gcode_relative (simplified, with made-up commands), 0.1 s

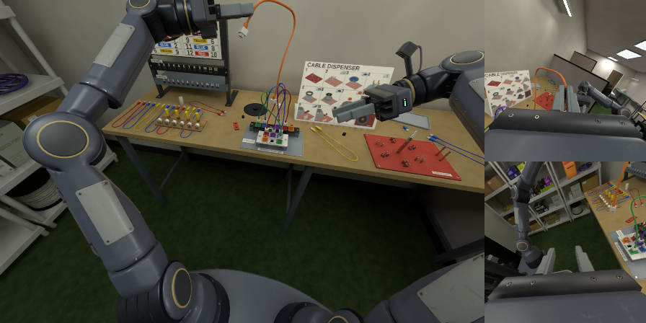R 487 -133 345, -14 88 -45, 95 0 -31, 40. L 573 125 529, 34 -94 6, -89 -30 34, 4. Base. Camera 51 18 594, 66 15 -73, 22 -97 0

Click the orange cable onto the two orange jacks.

T1 G91 G1 X0.2 Y-0.1 Z-0.3
T2 G91 G1 X-7.1 Y-7.2 Z-10.0 A-0.5 B-0.5 C-4.4 S0.0
